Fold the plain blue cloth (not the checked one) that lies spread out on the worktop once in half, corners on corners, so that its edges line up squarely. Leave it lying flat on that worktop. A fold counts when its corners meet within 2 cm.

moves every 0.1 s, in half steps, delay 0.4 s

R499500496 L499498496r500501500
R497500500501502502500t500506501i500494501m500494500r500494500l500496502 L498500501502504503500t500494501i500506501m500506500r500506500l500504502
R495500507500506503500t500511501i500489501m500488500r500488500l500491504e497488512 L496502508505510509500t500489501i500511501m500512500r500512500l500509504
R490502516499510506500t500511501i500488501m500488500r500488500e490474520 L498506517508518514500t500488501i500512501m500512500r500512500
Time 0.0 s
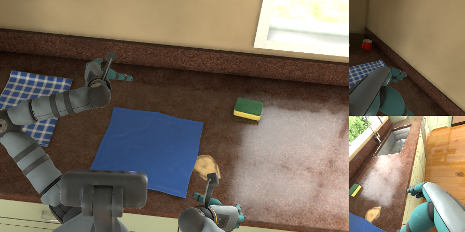C547 R546799448488562577594531489096t515488623i521606624m504606625r487607622l472604602e572783372 L472776547551553568580498440096t515512623i521394624m504394625r487393622l472396602e407772486

R485504522499514511500t500512500i500488500m500488500r500488500e487468526 L499508524510526520500t500487500i500512500m500512500r500512500
R482508529498520514500t500512500i500489500m500488500r500488500l501495503e480460536 L501514530513534526500t500488500i500511500m500512500r500512500l501505503
R477512536498526517500t500512500i500489500m500488500r500488500l501491503e472450545 L509518534516542530500t500488500i500511500m500512500r500512500l501509503
R475514540499530521500t500513500i500489500m500488500r500488500l501486503e469454555 L522524534519546534500t500487500i500511500m500512500r500512500l501514503e484548505
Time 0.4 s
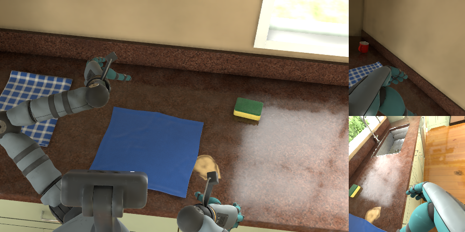C547 R546799449489562578594532487091t515494624i521599625m504601625r488601622l472600604e572782373 L472776548552554567578502438091t515506624i521401625m504400625r487399622l472400604e406774486

R475516543497534525500t500511500i500489500m500488500r500488500l500484501e471470566 L530530532520546535500t500489500i500511500m500512500r500512500l500516501
R477518541497536525500t500510500i500489500m500489500r500489500l500488500 L537534527519546536500t500490500i500511500m500511500r500510500l500512500
R477520541497538528500t500507500i500494500m500495500r500495500l500496500 L541538523519546536500t500497500i500506500m500505500r500505500l500504500
R475522543496542531500t500502500i500496500m500496500r500497500l500496500 L549540520520546535500t500498500i500504500m500503500r500503500l500504500
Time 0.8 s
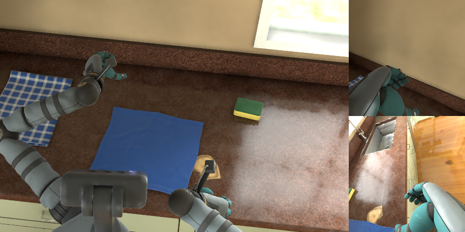C547 R542801456494562578587542473061t515508624i521584626m504585625r488585622l472592608e567773381 L473780555558558558557521421061t515491624i521416626m504415625r488415622l472408608e402786490

R474524541496544531500t500502500e464492561 L555544518520546535500t500501500
R475524540496546531500t500505499i500496499m500497499e461490551 L559548517519546536500t500493499i500505499m500503499
R477524539498548532500t500502500i500500499m500499500e467502552 L561546513517546535500t500498500i500501500m500501500
R479526537497548535500i500501500m500501500e475516553 L561546510518542532500t500494499i500503499m500502499
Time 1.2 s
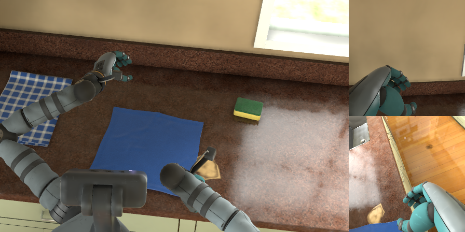C547 R537805468504564576562558448035t515521624i521571626m504572625r488572622l473576609e561768396 L483789562559568544512546412036t515479624i521429626m504428625r488428622l473424609e400790490

R482526535497548535500m500501500 L557546508518540529500t500501500i500498500m500499500
R484526531496548534500 L555548505516538530500
R482526529496548534500 L557544501516538530500
R483528526497548535500 L557542498515538529500
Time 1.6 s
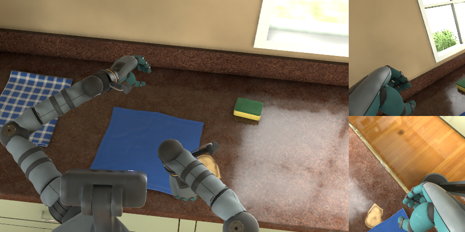C547 R532811478515569571524567429030t515524624i521569625m504570625r488571622l473573609e554767408 L496799566553577534469555423030t515476624i521432625m504430625r488429622l473427609e406796497

R486528524497548535500 L553542496517536528500
R487526523497550535500 L552542495515536526500
R488526520497550535500 L549542497515534526500
R489526519496548534500 L546540497514532524500
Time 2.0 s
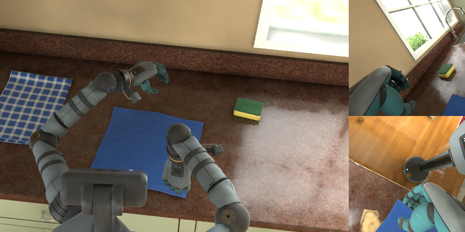C547 R528818485521576561478565427032t515523624i521571625m504570625r488571622l473573609e550772418 L508810568544585529437553443032t515476624i521430625m504429625r488429622l473427609e422816508

R492526516496548534500 L543538494514532524500
R493526513497550535500 L539536492514532524500
R494526512497550535500 L537536491513530523500
R495526509496550534500 L537534491512530521500
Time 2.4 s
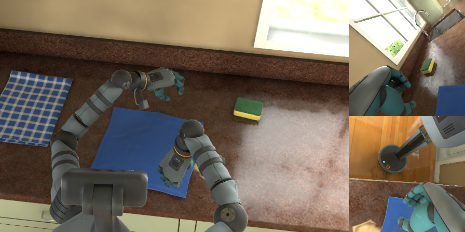C547 R525824490521584550436551442032t515523624i521571625m504570625r488571622l473573609e550779422 L519820568534589529415543469032t515477624i521430625m504429625r488429622l473427609e436820512

R496526508496550534500 L534534491512528521500
R497526505498548532500 L528530490512526521500
R498524504498544532500 L523528490510526520500
R498520501498538530500 L518524491511522517500
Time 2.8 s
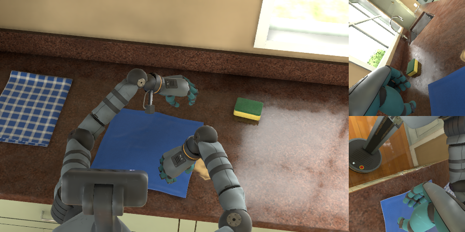C547 R524830494515590540409528471032t515523624i521571625m504570625r488571622l473573609e554786423 L528829567525592530404528494032t515477624i521430625m504429625r488429622l473427609e448820514

R500518500497532522500 L515520490508518514500
R499520498498522514500 L514520492505512509500
R498524497501510507500 L514524492
R498520497 L511520491
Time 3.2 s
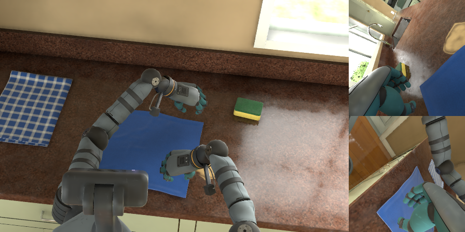C547 R523836496505594534400504505032t515523624i521571625m504570625r488571622l473573609e560793419 L534836566517593533402512516032t515477624i521430625m504429625r488429622l473427609e458818514

hold
hold
L498498494
hold
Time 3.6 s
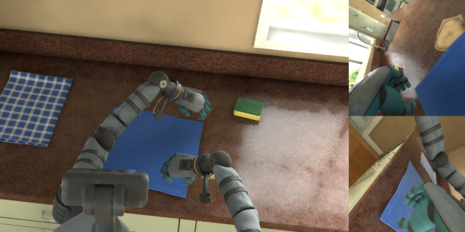C547 R523841496501595532402494519032t515523624i521571625m504570625r488571622l473573609e563797416 L537841565514593535403506523032t515477624i521430625m504429625r488429622l473427609e463817513

hold
R500500497
hold
L497496492
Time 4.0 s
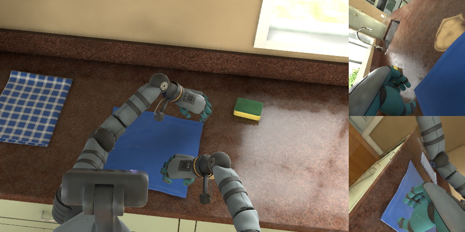C547 R523842496501594533402494519032t515523624i521571625m504570625r488571622l473573609e563798416 L538842565514593535403506523032t515477624i521430625m504429625r488429622l473427609e463818513

hold
L498498494
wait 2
R500512497 L500514497
R502526499 L503528500
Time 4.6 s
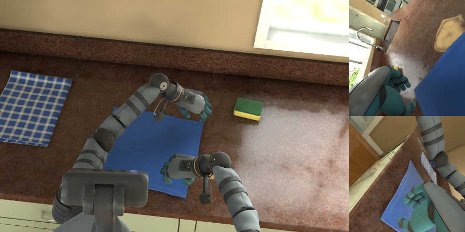C547 R523842496501595533402494519032t515523624i521571625m504570625r488571622l473573609e563798416 L537841564514593535403506523032t515477624i521430625m504429625r488429622l473427609e463818513

R502530499 L503532500
R503528498 L502526499
R502522496 L499520498
R500514497 L499516498
R499510496 L499510496
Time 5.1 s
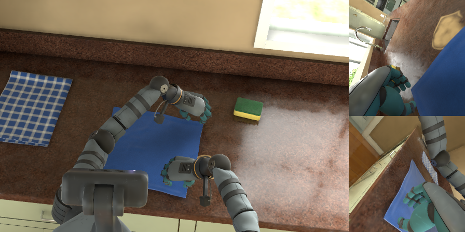C547 R523845497501595533402494519032t515523624i521571625m504570625r488571622l473573609e563799416 L538846565514593535403506523032t515477624i521430625m504429625r488429622l473427609e463820513

R499506496 L499506496
hold
R499504498
Lt501500501i500499501
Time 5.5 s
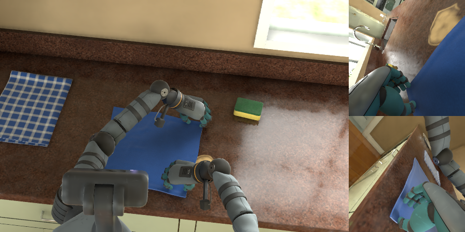C547 R524850497501594533402494519032t515523624i521571625m504570625r488571622l473573609e564802416 L538850566515593535403507523032t515477624i521430625m504429625r488429622l473427609e463822512

Ri500499500 Li500499500r500502500l500502500
Rt501503500i500497500m500498500r500497500l500497500 Lt501495499i500502499m500501500r500506500l500506500
R498504497t501505500i500495500m500496500r500495500l500495500 L496506498t501488498i500506499m500503500r500506500l500506500
R495504497500498503500i500495500r500495500l500495500 L493506498t502483495i500509498m500505499
R493502498t501505500i500495500m500496500r500495500l500495500 L492504496500500497500
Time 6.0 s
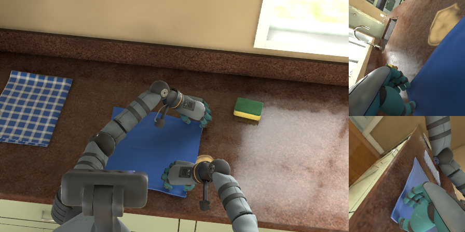C547 R523850497501594533402495519032t514524624i521571625m504570625r488571622l473573609e563802416 L538850565515592535403507523032t515476624i521430625m504429625r488429622l473427609e464822512

R493502498500498503500t501505500i500495500m500496500r500495500l500495500 L490504497t502490497i500506499m500504499r500502500l500502500
R493504498i500494500m500496500r500495500l500495500 L489504499500502497500i500504500r500503500l500503500
R493504498501500504500t501504500i500494500m500496500r500495500l500495500 L492504499499502496500t500497500m500503500
R493504498501498504500t501504500i500494500m500496500r500495500l500495500 L492506499498502497500t500497500i500504499m500503500r500503500l500503500
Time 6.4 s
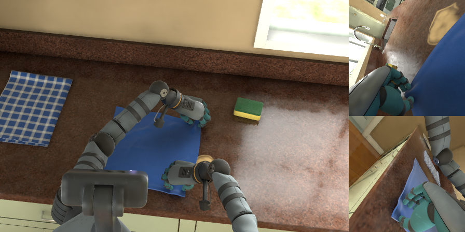C547 R523850497500594533402494518024t514527624i521566625m504567625r488566622l472568609e563803416 L538850566515592535403507523014t515464621i521436624m504433624r488435622l472433609e463822512

R495506497501498504500t501505500i500494500m500496500r500494500l500495500 L490506500498502497500i500505499m500503500r500503500
R493506498501498507500t502505500i500494500m500496500r500494500l500495500 L489508499499502496500t500496499l500502500
R493506498t502505500i500494499m500496500r500494500l500495500 L489508499499502496500t500496499i500506499m500502500r500502500l500502500
Rt502505500i500493499m500496500r500494500l500495500 L490508500m500502500r500502500l500502500
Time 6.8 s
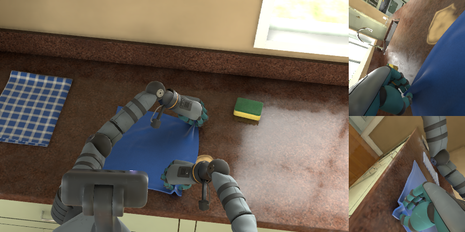C547 R521850497497594533402491517014t513532624i521560626m504562625r488560622l472562609e563804417 L537850566519592534404511524005t516458620i521439624m504437624r488438622l472436609e461823512

R496506498t502506500i500494499m500495500r500494500l500494500 L492508499t500496499i500507499m500502500l500502500
R496506498t502505500i500494499m500495500r500495500l501494500 Lt500495498i500507498r500502500l500502500
R498506497t502502499i500498499m500495500 L494510499i500508498m500502499
Rm500494500 Lt501494498m500503499r500502500l500502500
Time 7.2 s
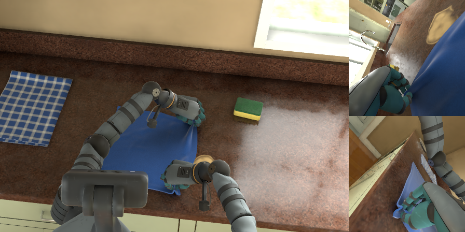C547 R520850498494594534402488516005t513536625i521553626m504557625r487553622l472556609e563805417 L535851566523591533405515526003t516457621i521439624m504439624r488441622l472439609e459824512

Rm500494500 L496510498
Rt502508498i500497499m500499499
Rt503515496i500494498m500498498 Li500508498
R502504496t504522494i499491497m501497497 L496508498
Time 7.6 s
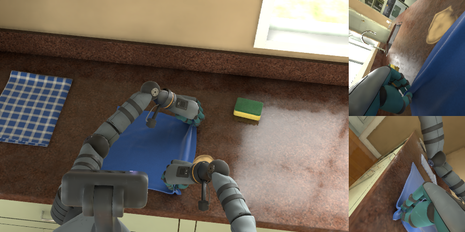C547 R520850498494594534402488516002t513535625i521551626m504553626r487547622l473549609e563805417 L535851566524591533405515526002t516457621i521440625m504440624r488443622l472441609e459824512

R500496497t504523492i499490496m501495497 L496498498t500493498
R499484496 L498486497r500501500l500501500
R502472496 L499472496m500503500
R505468493501500502500 L502464493i499509497
R504478492 L504476492t500492497r500501500l500501500
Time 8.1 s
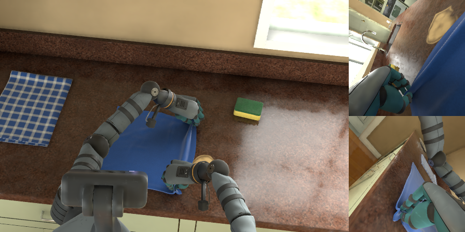C547 R520850498494594534402488516001t513535625i521550626m504552626r487547622l473549609e563805417 L535850567524591533405515526002t516457621i521440625m504441624r488444622l472442609e459824512

L502490493m500503499
Li500509497r500501500
hold
Lt501491497
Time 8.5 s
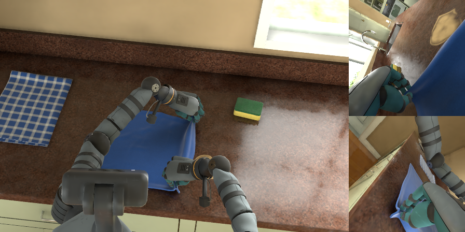C547 R520845498493594534402487516000t514536625i522551626m505552626r487547622l473549609e563803417 L535846567522592533404514525001t516457622i521441625m504442625r488445622l472443609e460822513

Ll501501500
hold
R499498493 Li499510497m501503499r500501500
L499500496
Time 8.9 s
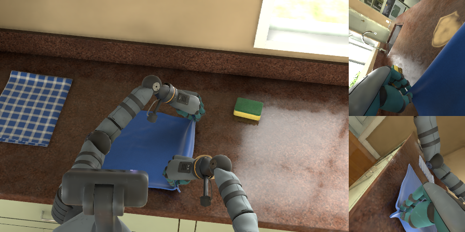C547 R520844498493594534402487516000t514536625i522551626m505552626r487547622l473549609e563802417 L535845567522592533404514526001t516457622i521441625m504442625r488446622l472444609e460821513

hold
R499500496 Lm500504499
Lt500490496l500501500
hold
L501498494r500501500
R508492494 L509490493i499510496
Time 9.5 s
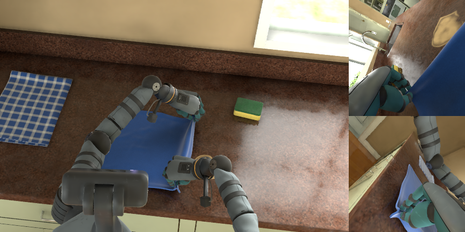C547 R520844497493594534402487516000t514536625i522551626m505552626r487547622l473549609e563802416 L535845567522592533404514526000t516457622i521441626m504443625r488447622l473445609e460821513

R521482491 L521480491
R541476488 L539474487m500504498
R557476485 L555472482
R554482485 L553476483
R540488489 L541486488
R519494492 L519494492
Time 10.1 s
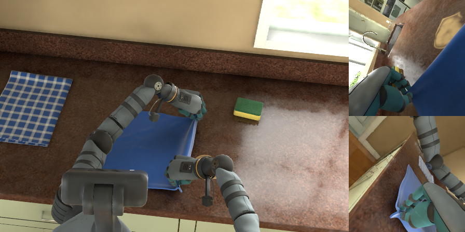C547 R522843497493594534402487516000t514536625i522551626m505552626r487547622l473549609e564802415 L538843566522592533404514526000t516457622i521441625m504443625r488448622l473446609e463820513

R506498495 L505496493502500499500
hold
hold
R499500496 L498500494
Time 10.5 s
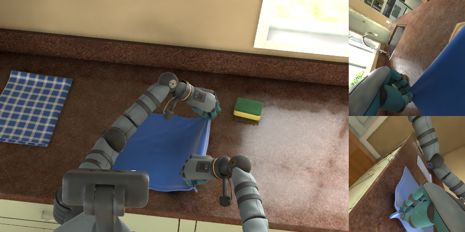C547 R534839494493594534402487516000t514536625i522551626m505552626r487547622l473549609e566801412 L549839564522592533404514526000t516457622i520441625m504443625r488448622l473446609e473815511

hold
hold
L497500492
hold
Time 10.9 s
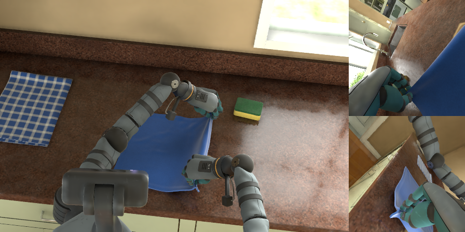C547 R534839494493594534402487516000t514536625i522551626m505552626r487547622l473549609e566801412 L550838564522592533404514526000t516457622i520441625m504443625r488448622l473446609e473814511

hold
hold
hold
hold
hold
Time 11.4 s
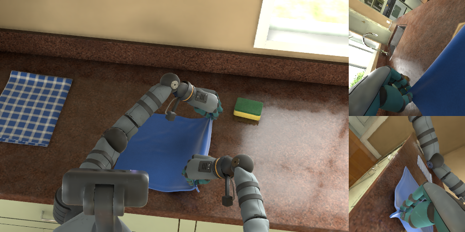C547 R534839494493594534402487516000t514536625i522551626m505552626r487547622l473549609e566801412 L550839564522592533404514526000t516457622i520441625m504443625r488448622l473446609e473815511

hold
R496496495 L496496495
R486484498501500502500 L486484498
R473472501502500503500 L470470501500498503500
R449464507502500506500 L447462504
R427466511502502506500 L427464507500500503500
R416480513503502508500 L415478511500500503500
R413496513503502508500 L410494512501498504500
R414510514503502508500 L413510513499498506500
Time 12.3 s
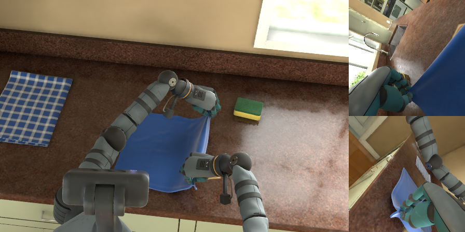C547 R532836495492593535402486516000t514536625i522551626m505552626r487547622l473549609e566799413 L547836564521592533404513525000t516457622i520441625m504443625r488448622l473446609e471814512

R416520513503502508500 L415520511
R419528513503502508500 L416528510500500503500
R420532512503502508500 L419532510500500503500
R426532510505502506500 L426532510498498504500
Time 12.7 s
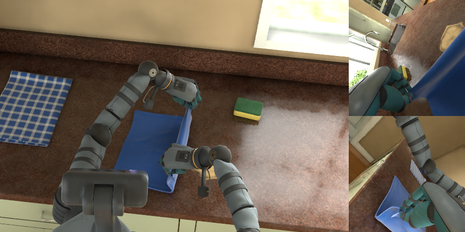C547 R514831499488592536403481517000t514536625i522551626m505552626r487547622l473549609e562797417 L529831568519592534404511524000t516457622i520441625m504443625r488448622l473446609e459814514

R436530510505500506500 L435528508499498506500e465500497
R451522506502500506500 L448520505
R466514502502502506500 L464512503
R482506499 L482506499
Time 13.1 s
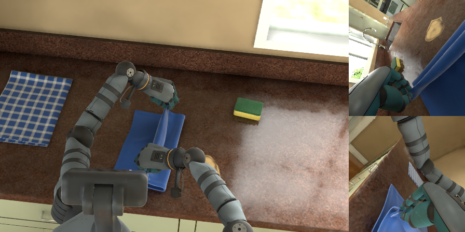C547 R496837503483591538405475518000t514537625i522551626m505552626r487547622l473549609e557800424 L510837571517593533403509524000t516457622i520441625m504443625r488448622l473446609e446818514

L495500497500500503500
hold
hold
hold
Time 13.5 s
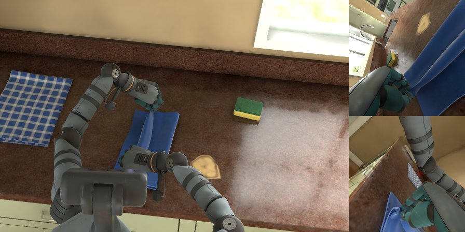C547 R484842505480589540406471518000t514537625i522551626m505553626r487547622l473549609e552803428 L498842574514593533403507523000t516457622i520441625m504443625r488448622l473446609e438819513

hold
hold
hold
hold
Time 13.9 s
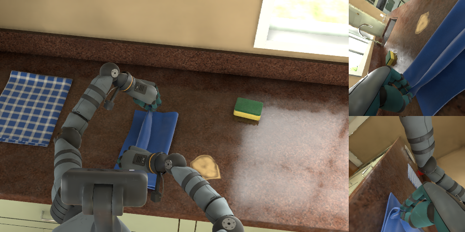C547 R483842505480589540406470518000t514537625i522551626m505553626r487547622l473549609e552803428 L498842574513593533403506523000t516458622i520441625m504443625r488448622l473446609e438818513

Rt503517494i499491497m500496498r500502500l499502500 Lt500493497i500508497m500502499r500498500l499498500
R499498496t502504498i499504500m499507499r500508500l497511501 Lt500505500i500499499m500494500r499490501l499492501
Rt502488499i499517501m499519500r499523500l498524501 L499500496t499518502i500488500m500486500r500482500l498484501
Rt501483500i499519500m500516500r499525500l500521500 Lt499523502i500485500m500485500r500481500l500484500
Rt501481500i500521498m500515500r500518500l502514499 Lt499519502i500486501m500488501
Rt500490500i500512498r501509499l502508499 L499498496i500494500r500493500l501492499
Rt500497500 Lt500503500
Ri500501500
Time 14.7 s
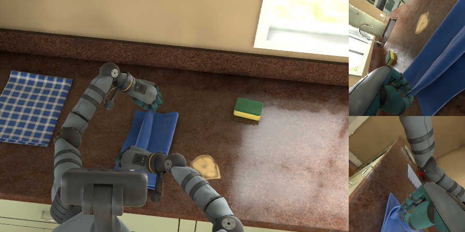C547 R483842505480589540406470518006t514536624i521555627m504560625r487556622l470560610e552803428 L498842574513593533403506523009t516463622i521439625m504438625r487439622l471438610e438818513

hold
hold
hold
L499500496
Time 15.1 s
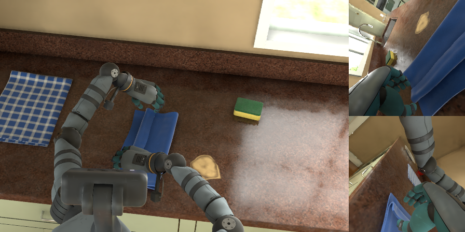C547 R483842505480589540406470518040t515519624i521574625m504574625r488575621l472577610e552803428 L498842574513593533403506523040t515481624i521426625m504426626r487425622l472424609e438818513

R498498497 L499500496501500502500
L498502497
R498500497 L498500497501500502500
L498500494501500504500
R498500497 L498500494
R496498495 L496500495501500502500
R495498497 L495500497501500502500
